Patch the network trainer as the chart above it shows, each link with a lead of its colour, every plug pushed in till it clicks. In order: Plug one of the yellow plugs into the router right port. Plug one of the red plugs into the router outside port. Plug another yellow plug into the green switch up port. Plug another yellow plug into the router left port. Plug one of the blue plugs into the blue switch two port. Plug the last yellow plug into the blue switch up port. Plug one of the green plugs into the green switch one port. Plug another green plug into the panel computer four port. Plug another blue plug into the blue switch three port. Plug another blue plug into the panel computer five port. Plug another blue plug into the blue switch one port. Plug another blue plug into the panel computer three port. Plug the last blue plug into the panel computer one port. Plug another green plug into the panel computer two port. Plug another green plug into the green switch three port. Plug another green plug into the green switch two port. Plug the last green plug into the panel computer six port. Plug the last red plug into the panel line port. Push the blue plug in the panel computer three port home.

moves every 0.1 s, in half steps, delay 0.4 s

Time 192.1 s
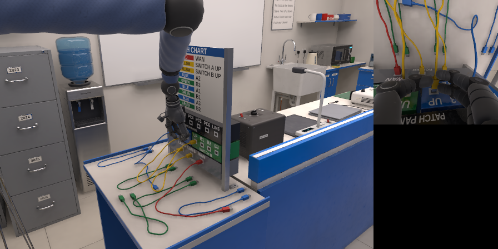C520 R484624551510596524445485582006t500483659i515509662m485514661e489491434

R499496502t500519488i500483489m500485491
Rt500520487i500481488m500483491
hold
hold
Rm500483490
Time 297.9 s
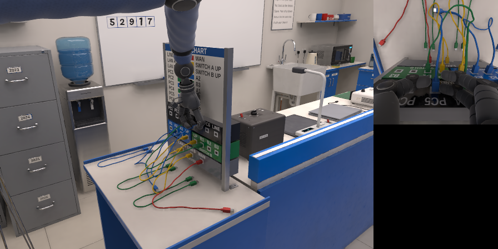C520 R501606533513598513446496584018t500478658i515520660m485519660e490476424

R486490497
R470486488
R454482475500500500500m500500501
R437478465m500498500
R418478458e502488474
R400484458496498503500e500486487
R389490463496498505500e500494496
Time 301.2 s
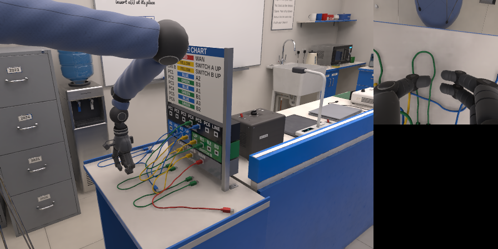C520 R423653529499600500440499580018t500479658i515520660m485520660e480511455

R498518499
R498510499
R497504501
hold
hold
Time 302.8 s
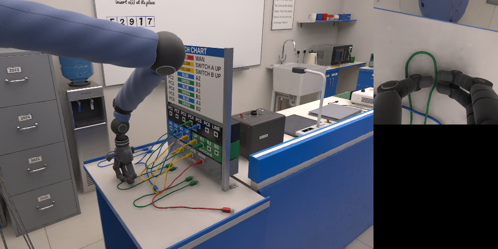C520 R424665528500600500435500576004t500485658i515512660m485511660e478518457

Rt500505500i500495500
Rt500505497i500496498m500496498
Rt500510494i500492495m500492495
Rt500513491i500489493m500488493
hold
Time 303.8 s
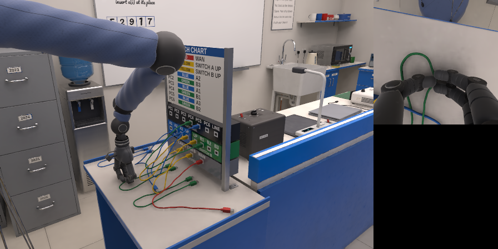C520 R424665528500600500435500576000t500490659i515505660m485506661e478518457

R489440495500488500500
R487424494500480500500e512440499
R486416493500470500500
R486412493498464499500
R485414490498462499500
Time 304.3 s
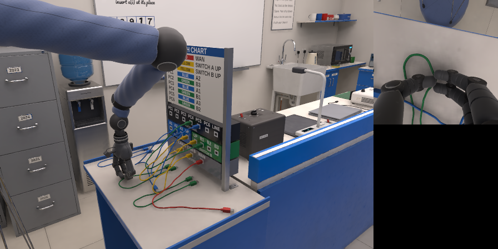C520 R423658528500600500433500574000t500490659i515505660m485505661e479515456

R483416489497460501500e504432500
R481418489497458501500e504428500
R479418488498456499500
R477420484498456499500
R477416484499458502500
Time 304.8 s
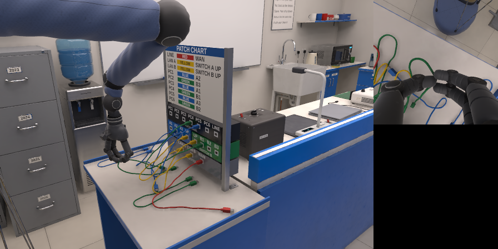C520 R419637525500600501414500551000t500490659i515505660m485505661e481498456

R475418483499460502500e497432492
R473418482498464499500
R469416481498468499500
R468416475497476501500
R468418471497486501500
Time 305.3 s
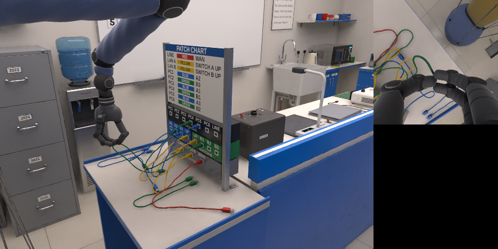C520 R414615521500600501401500514000t500490659i515505660m485505661e482480455

R465420467500494500500e497442479
R463424466500498500500e494440481
R469436467e494450481
R477452469
R487470476
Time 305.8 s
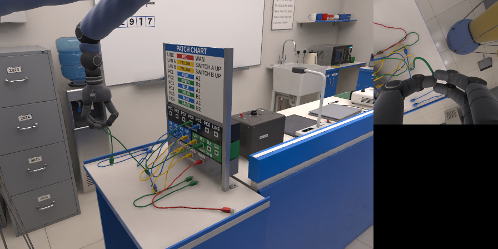C520 R407593515500600500400500491000t500490659i515505660m485505661e481462453

R494484479
R498492490
hold
hold
hold
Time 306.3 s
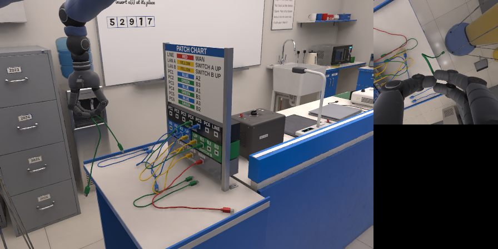C520 R401580506500600501400501491000t500490659i515505660m485505661e479449448

R496498500
hold
R495500497
hold
R496498500
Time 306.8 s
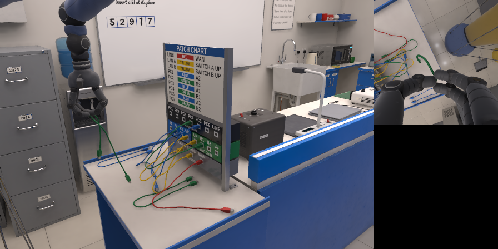C520 R402580506500600500400500491000t500490659i515505660m485505661e479449447

hold
hold
hold
hold
hold
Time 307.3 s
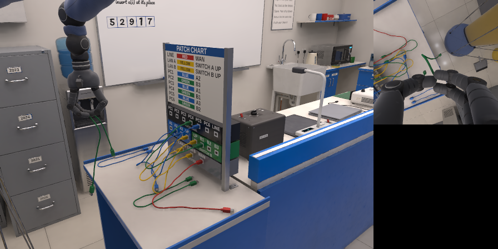C520 R401580505500600500400500491000t500490659i515505660m485505661e479449447

hold
hold
hold
hold
hold
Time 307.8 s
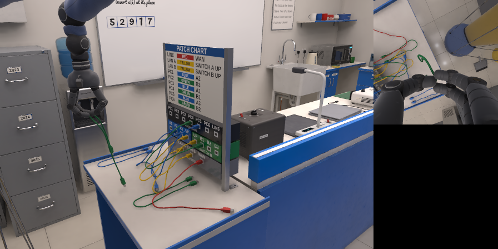C520 R401580505500600500400500491000t500490659i515505660m485505661e479449447

hold
hold
hold
hold
hold
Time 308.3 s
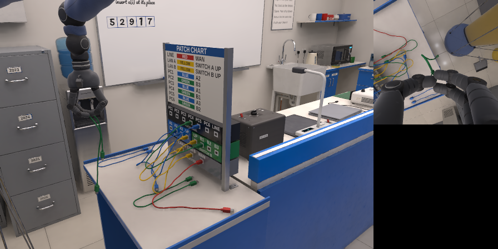C520 R401580505500600500400500491000t500490659i515505660m485505661e479449447

hold
hold
hold
hold
hold
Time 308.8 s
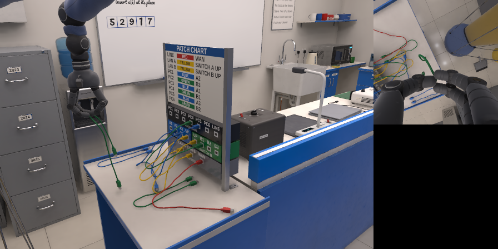C520 R401580505500600500400500491000t500490659i515505660m485505661e479449447

hold
hold
hold
hold
hold
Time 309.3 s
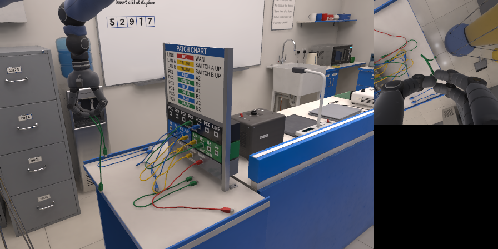C520 R401580505500600500400500491000t500490659i515505660m485505661e479449447

hold
hold
hold
hold
hold
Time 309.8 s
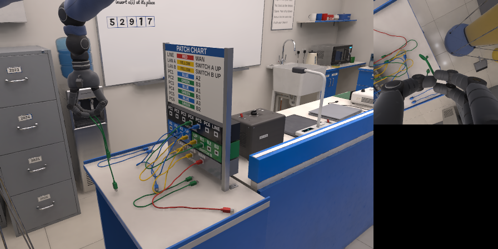C520 R401580505500600500400500491000t500490659i515505660m485505661e479449447

hold
hold
hold
hold
hold
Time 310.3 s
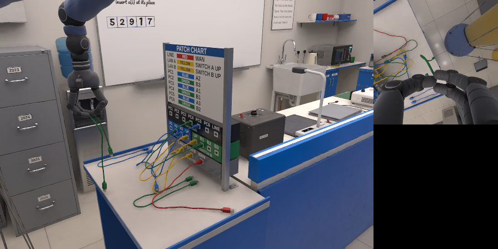C520 R401580505500600500400500491000t500490659i515505660m485505661e479449447

hold
hold
hold
hold
hold
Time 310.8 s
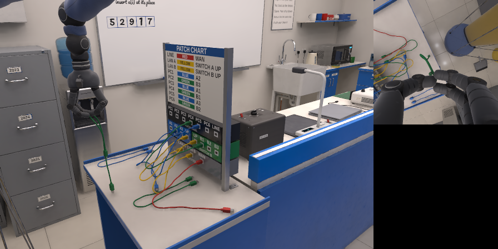C520 R401580505500600500400500491000t500490659i515505660m485505661e479449447

hold
hold
hold
hold
hold
